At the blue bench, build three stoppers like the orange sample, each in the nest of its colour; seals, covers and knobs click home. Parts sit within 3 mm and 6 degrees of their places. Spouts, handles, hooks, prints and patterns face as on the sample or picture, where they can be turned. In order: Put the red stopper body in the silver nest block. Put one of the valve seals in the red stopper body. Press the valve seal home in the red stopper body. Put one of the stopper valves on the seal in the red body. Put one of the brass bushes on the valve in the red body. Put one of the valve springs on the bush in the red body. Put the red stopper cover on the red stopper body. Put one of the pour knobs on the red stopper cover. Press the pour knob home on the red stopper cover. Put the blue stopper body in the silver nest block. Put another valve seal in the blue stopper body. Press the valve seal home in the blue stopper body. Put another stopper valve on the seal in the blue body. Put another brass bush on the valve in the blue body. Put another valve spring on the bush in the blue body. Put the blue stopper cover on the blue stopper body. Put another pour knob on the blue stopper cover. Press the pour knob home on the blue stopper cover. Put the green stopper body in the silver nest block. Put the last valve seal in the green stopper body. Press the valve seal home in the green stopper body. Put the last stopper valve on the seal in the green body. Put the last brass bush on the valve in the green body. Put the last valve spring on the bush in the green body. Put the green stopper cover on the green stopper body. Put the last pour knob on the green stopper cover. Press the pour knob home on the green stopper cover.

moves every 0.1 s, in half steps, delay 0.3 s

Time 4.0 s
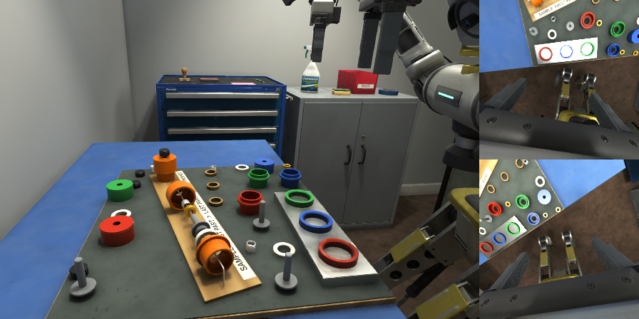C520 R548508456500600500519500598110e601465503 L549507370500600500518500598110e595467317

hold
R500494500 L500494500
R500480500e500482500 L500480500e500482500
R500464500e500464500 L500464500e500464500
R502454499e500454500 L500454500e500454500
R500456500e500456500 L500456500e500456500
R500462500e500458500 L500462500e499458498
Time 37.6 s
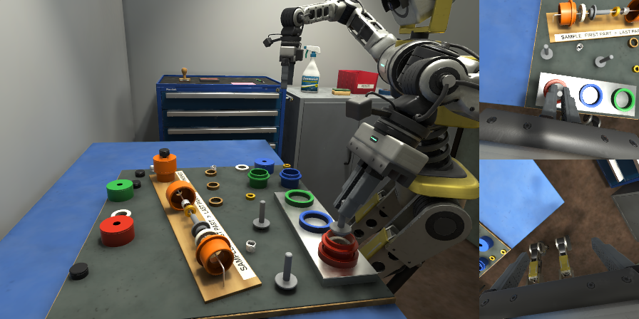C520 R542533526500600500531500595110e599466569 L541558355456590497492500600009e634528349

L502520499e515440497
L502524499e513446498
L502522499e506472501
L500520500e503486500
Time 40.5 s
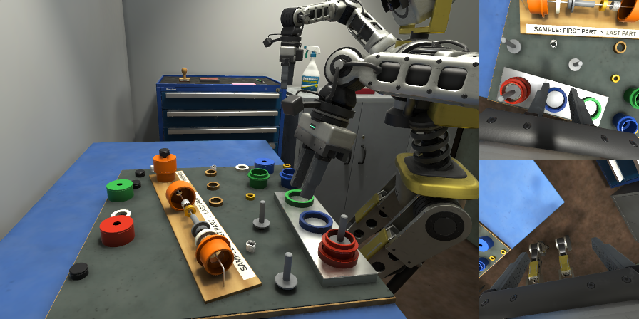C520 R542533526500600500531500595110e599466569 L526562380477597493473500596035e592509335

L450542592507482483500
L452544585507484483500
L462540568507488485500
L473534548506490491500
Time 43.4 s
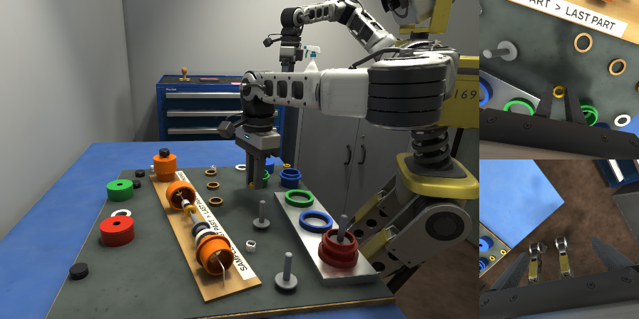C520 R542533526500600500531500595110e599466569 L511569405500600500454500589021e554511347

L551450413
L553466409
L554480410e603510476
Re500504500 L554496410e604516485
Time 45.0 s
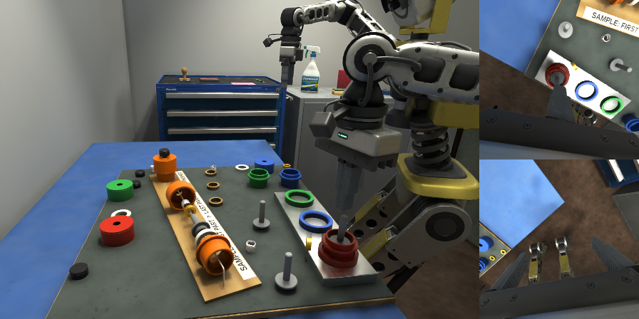C520 R542533526500600500531500595110e599467569 L541557356500600500454500589000e610512337

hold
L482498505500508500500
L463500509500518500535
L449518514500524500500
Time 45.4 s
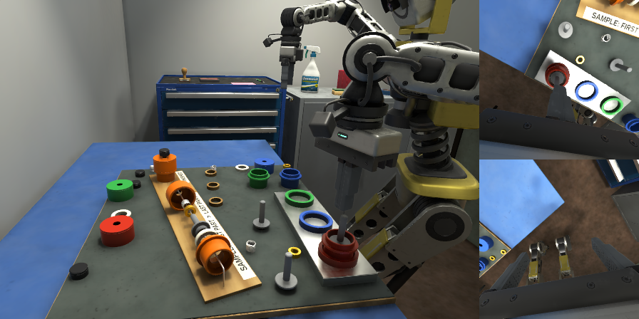C520 R542533526500600500531500595110e599467569 L541557356500600500454500589000e610512337

L448540512500526500500
L454558511500522500500
L463570509498518501500
L476570507498512501500
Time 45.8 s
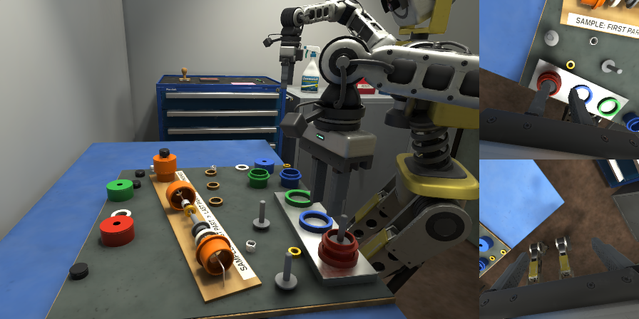C520 R542533526500600500531500595110e599467569 L532560358500600500469500595035e600511335

Re500500500 L486560505500506500500e483504500
L494536502501504502500
hold
hold
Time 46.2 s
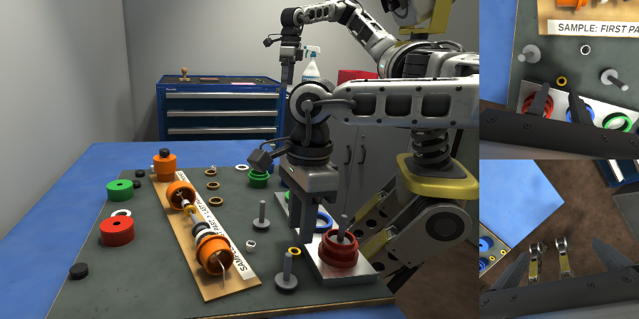C520 R542533526500600500531500595110e599467569 L526575360501600500478500598035e593510335

hold
L500514503500498500500
L498526504500498500494
L498528504
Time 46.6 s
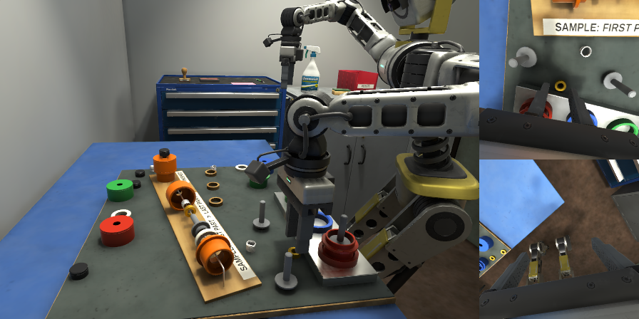C520 R542533526500600500531500595110e599467569 L526576360500600500479500598035e593511335

L498520501
L500510500
hold
hold
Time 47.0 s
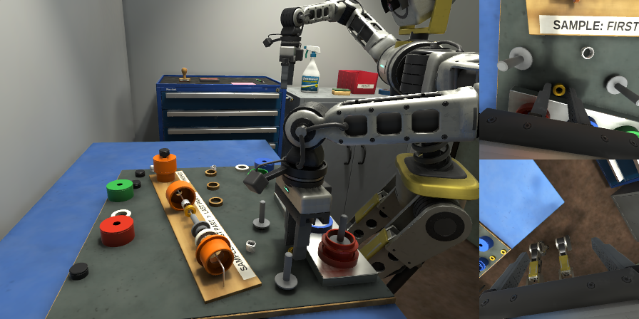C520 R542533526500600500531500595110e599467569 L525581360500600500478500598029e591510335

L500500500500500500494
hold
L500500500500500500494
hold
hold
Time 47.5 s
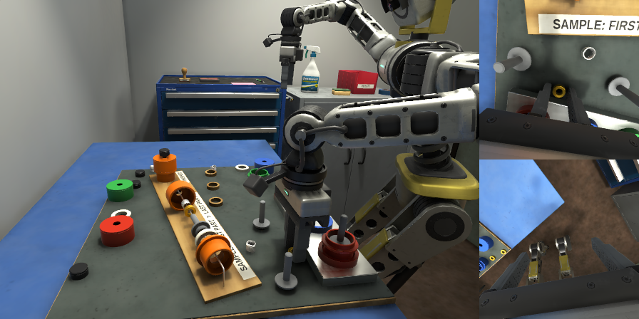C520 R542533526500600500531500595110e599467569 L525582360500600500478500598023e591510335

hold
L500470500500500500494
L502440499
L510416498
L518408495e524508500
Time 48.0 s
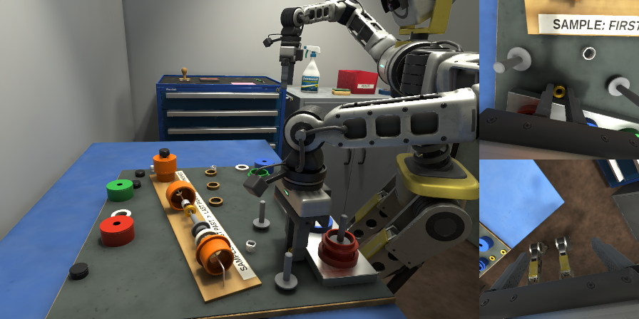C520 R542533526500600500531500595110e599467569 L525582360500600500478500598021e591510335

L527410490e527508500
L537422486e533508501
L549450483e547508504
L555480481
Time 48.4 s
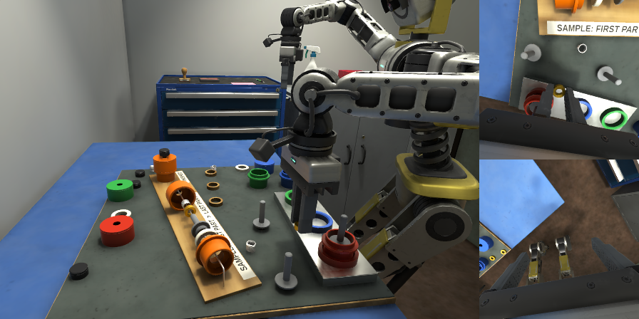C520 R542533526500600500531500595110e599467569 L528563359499600500478500598021e597511335

L547506484
L536518489
L518514495499500498500
L506506498
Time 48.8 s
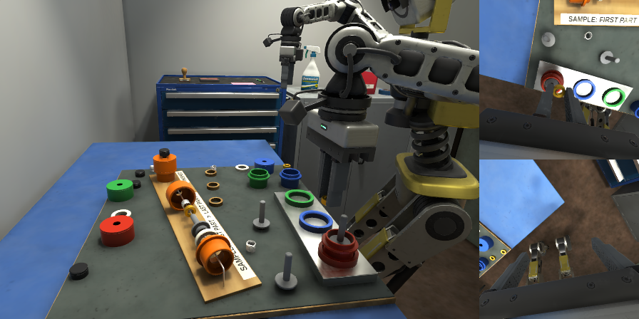C520 R542533526500600500531500595110e599466569 L537554356499600500478500598021e605512336

hold
hold
L500504500
L499510498
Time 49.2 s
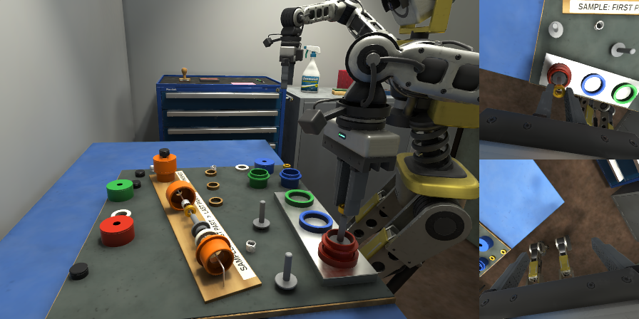C520 R542533526500600500531500595110e599467569 L542557355500600500478500598021e611513337

L499516498
L500520500
L500530500
L500542500e503504500
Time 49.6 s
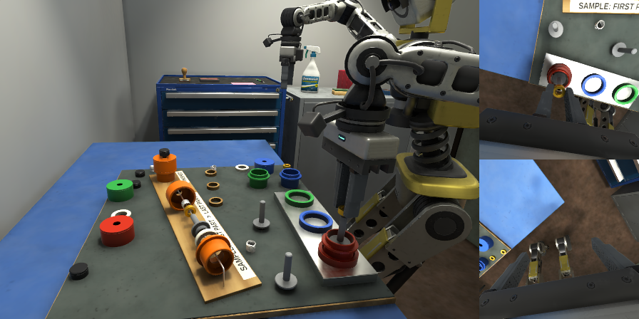C520 R542533526500600500531500595110e599466569 L542558355500600500479500598021e611512337

L500538500e503506500
L500528500e503506500
L500516500
L500510500
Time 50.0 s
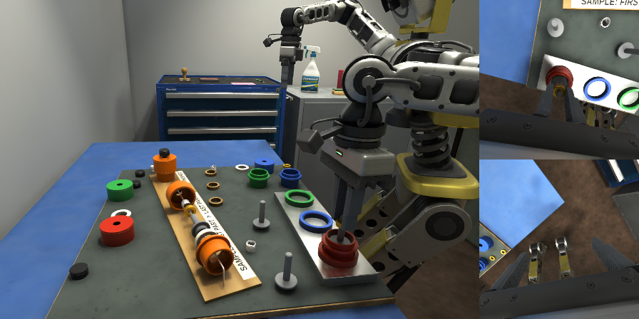C520 R542533526500600500531500595110e599467569 L542566355500600500479500598021e612513337

hold
hold
hold
L500500500500500500511
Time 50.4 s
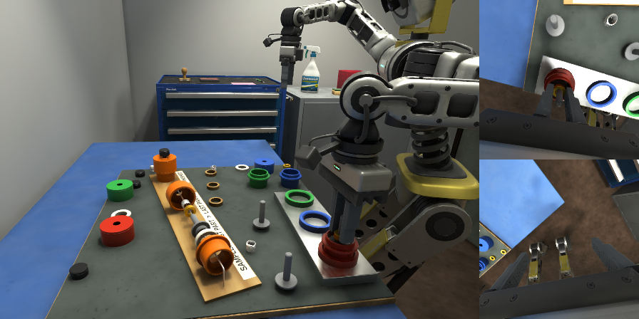C520 R542533526500600500531500595110e599467569 L542569355500600500478500598021e612513337

L500496500
L500476500
L498454501
L488446504500498500500
L473454507500494500500
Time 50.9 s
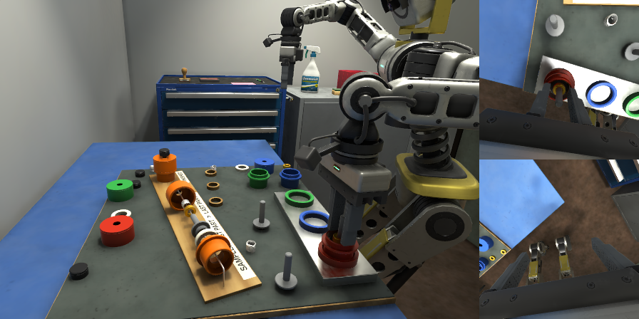C520 R542533526500600500531500595110e599467569 L542568355500600500478500598032e612513337

L455478510500490500500
L440502513500488500500
L424528517500484500500e419502496
L412544521500482500500
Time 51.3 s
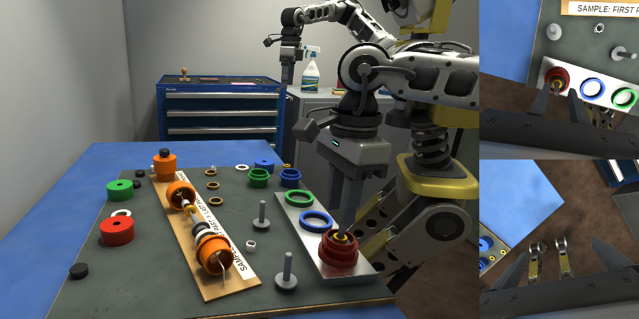C520 R542533526500600500531500595110e599467569 L538558356500600500476500597032e605512336

L407556521500480500500
L412562521500480500500
L428558516501484502500
L448548512500490503500
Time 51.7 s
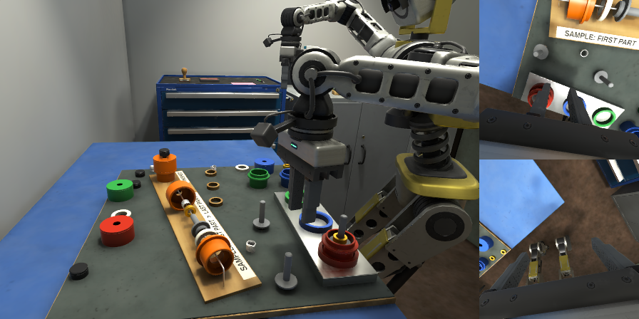C520 R542533526500600500531500595110e599467569 L521564359501600500464500593032e586511336

L472528505500494503500
hold
hold
hold
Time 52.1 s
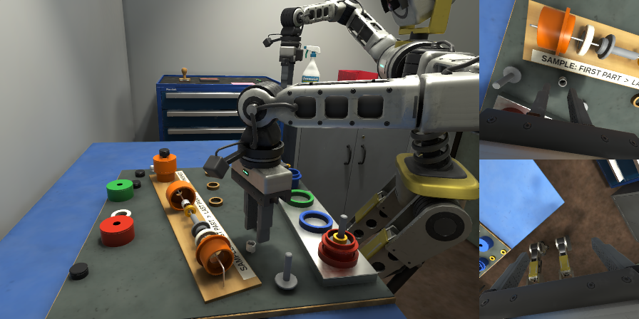C520 R542533526500600500531500595110e599467569 L508575362501600500455500589032e575510338

L501512502
L501524502500500500494
L501526502
L502520499
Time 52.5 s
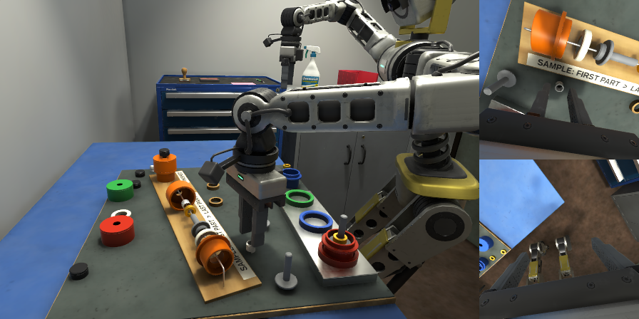C520 R542533526500600500531500595110e599467569 L507576362500600500454500589032e574510338

L502510499500500500497
L500504500
hold
L500500500500500500494
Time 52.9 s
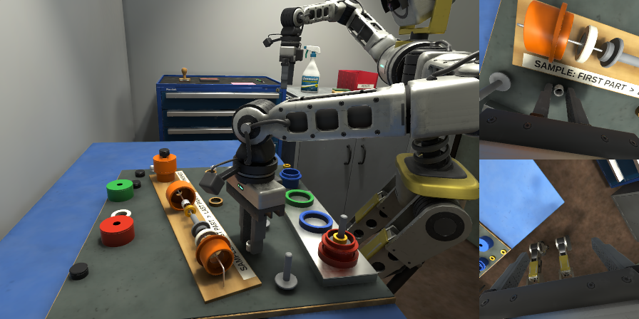C520 R542533526500600500531500595110e599467569 L507581363500600500454500589023e573511338

hold
L500500500500500500494
hold
L500500500500500500494
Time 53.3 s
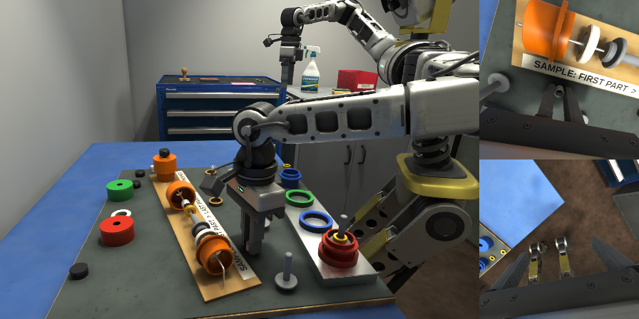C520 R542533526500600500531500595110e599467569 L507582363500600500454500589017e573511338

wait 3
L506472498
L512440496
L525416494
L536406492
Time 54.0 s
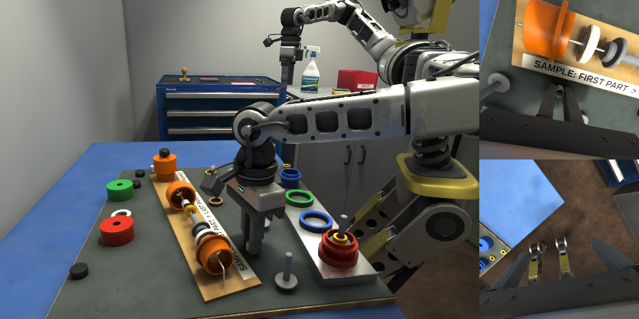C520 R542533526500600500531500595110e599467569 L507581363500600500454500589016e574510338

L551406489e550506491
L563418485e557512491
L576442483e564516494
L584466480
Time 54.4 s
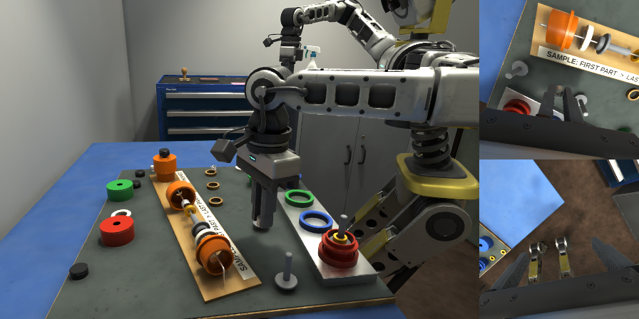C520 R542533526500600500531500595110e599467569 L513563361499600500454500589016e583510336

L584494480
L578512482e587492505
L561522486
L545524490
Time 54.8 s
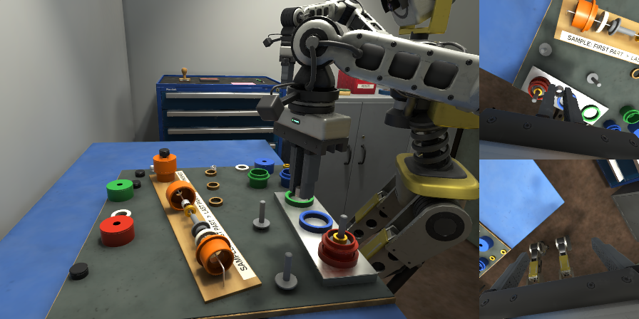C520 R542533526500600500531500595110e599467569 L527552358499600500454500589016e594513335

L524518495
hold
hold
hold
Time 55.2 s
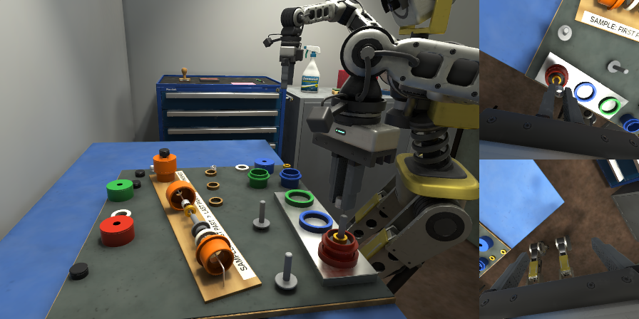C520 R542533526500600500531500595110e599467569 L542556355500600500454500589016e611512337

L500504500
L500510500
L500516500
L500518500
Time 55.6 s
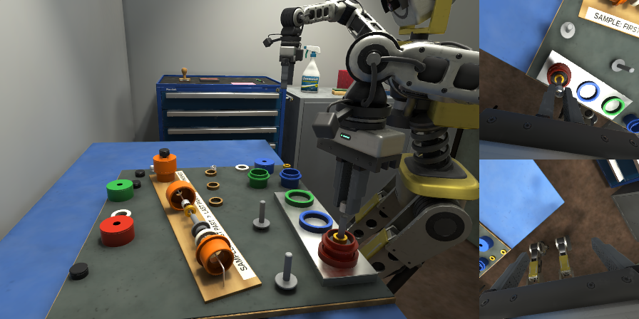C520 R542533526500600500531500595110e599467569 L542557355500600500454500589016e611512337

L500528500
L500536500
L500534500
L500526500
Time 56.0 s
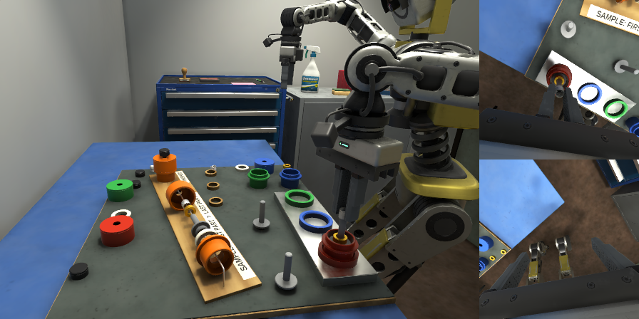C520 R542533526500600500531500595110e599467569 L542561355500600500454500589016e612512337

L500518500
L500510500
hold
hold
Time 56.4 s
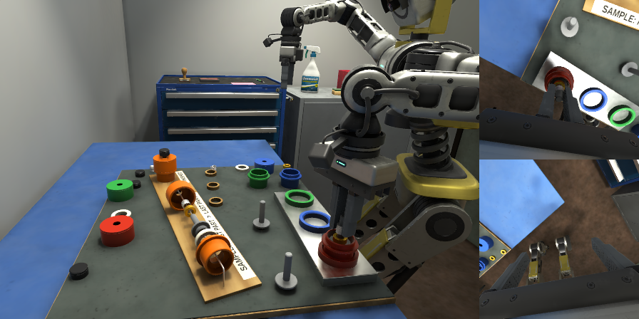C520 R542533526500600500531500595110e599467569 L542567355500600500454500589016e612511337

hold
L500500500500500500510
hold
hold
hold
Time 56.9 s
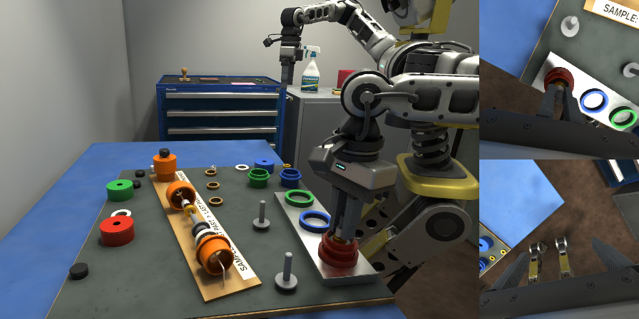C520 R542533526500600500531500595110e599467569 L542568355500600500454500589026e612511337

L500490500
L500472500e500506500
L496458501500502500500e496504498
L487452502e482500495
L467454506498504501500e463500492
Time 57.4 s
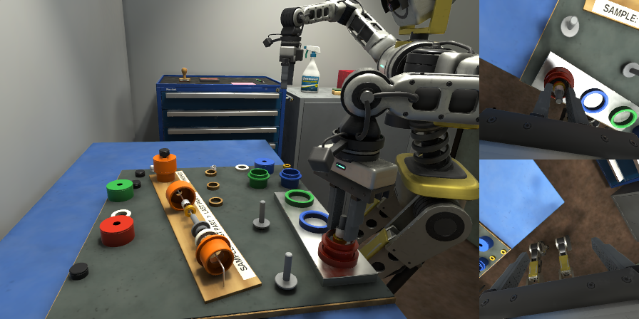C520 R542533526500600500531500595110e599467569 L542566355500600500454500589026e612512337

L443462509498506504500
L420472512497510507500
L406482515497512507500
L397490517497512507540
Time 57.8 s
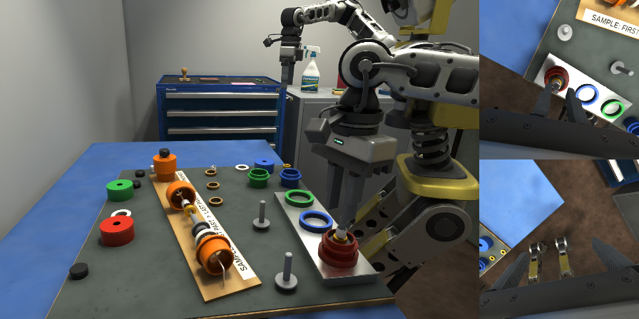C520 R542533526500600500531500595110e599467569 L537556356499600499456500590026e604512336

L392496517497512507540
L391502516496512508539
L391508516497512510500
L391514516497514510500
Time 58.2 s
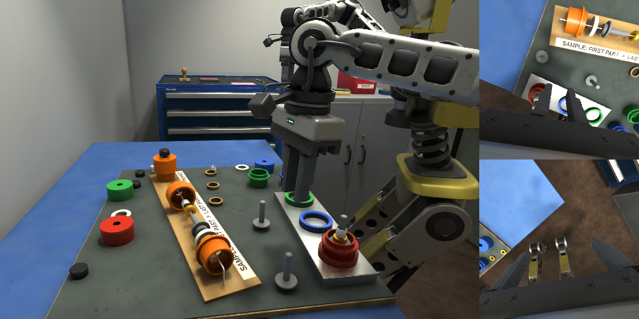C520 R542533526500600500531500595110e599467569 L517553359494600498464500593046e584509336

L392520517497514510500
L392524517497512510500
L392528517497512510500
L391532516499514508500e423502547
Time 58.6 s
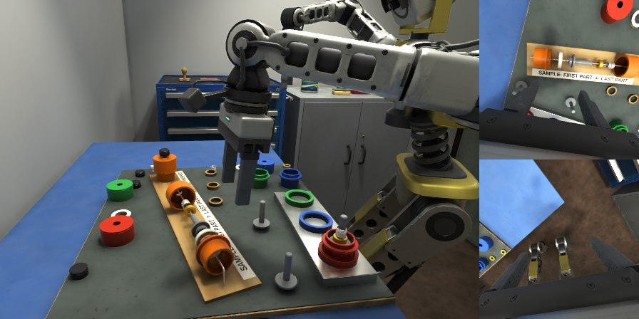C520 R542533526500600500531500595110e599467569 L493555362489599497473500596070e565509341

L391538516499514508500e423502554
L393542514498512511500
L397542514498512511500
L413538512499510508500
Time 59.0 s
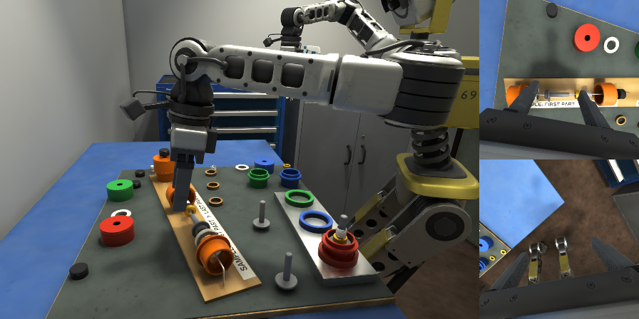C520 R542533526500600500531500595110e599466569 L470561366483599497482500598070e547510352

L431534510499508506500
L456524504499504506500
L480512499498502504500
hold
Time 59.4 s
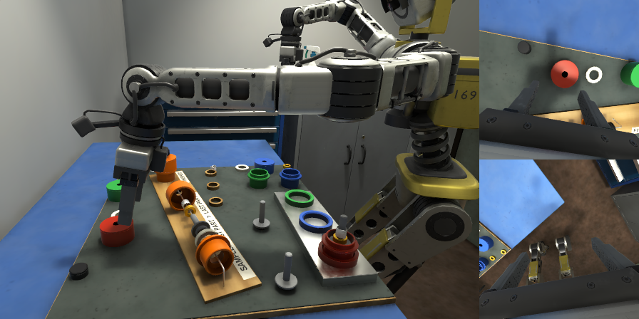C520 R542533526500600500531500595110e599467569 L450570369478597498490499600070e533514367

hold
hold
L502500499
L502502499
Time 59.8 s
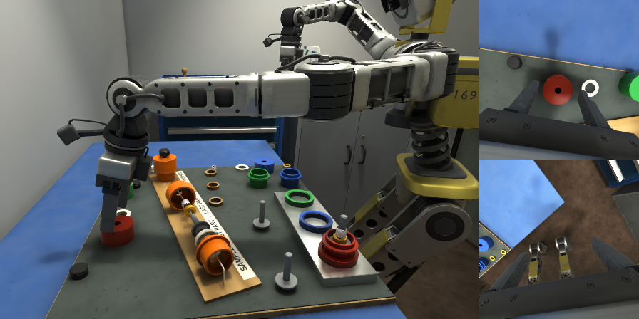C520 R542533526500600500531500595110e599467569 L446572369476597498492500600070e531515370

L502514499
L500526500
L500530500
L500528500500500500493
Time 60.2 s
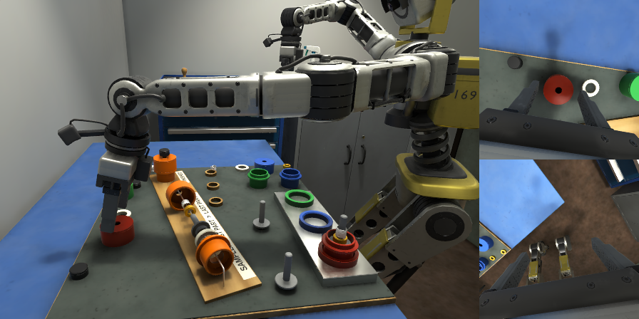C520 R542533526500600500531500595110e599467569 L446573369476597498492500600070e532515370

L500522500
L500514500
hold
hold
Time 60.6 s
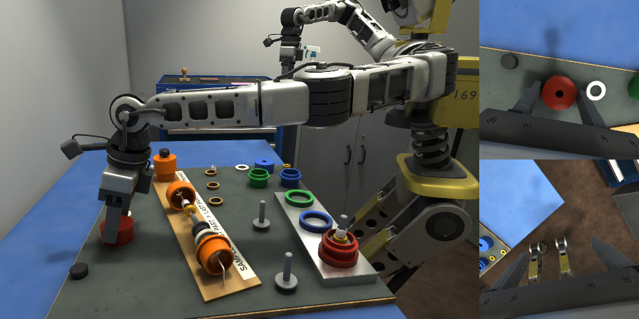C520 R542533526500600500531500595110e599467569 L446579369476597498492500600063e531518371

L500500500500500500460
L500500500500500500460
L500500500500500500490
L500500500500500500490
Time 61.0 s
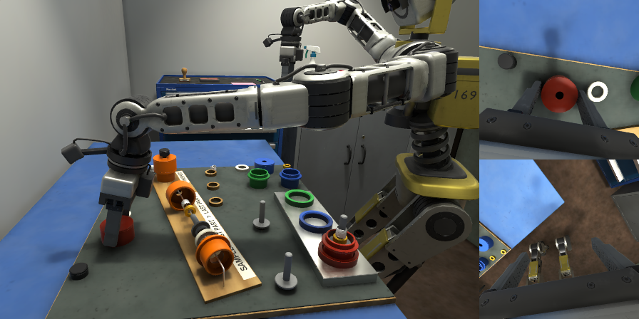C520 R542533526500600500531500595110e599467569 L446580369476597498492500600055e531518371

L500500500500500500490
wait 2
L513474498
L531448495
L549428490e546464433
L564424489e556466431
L580430488e569474427
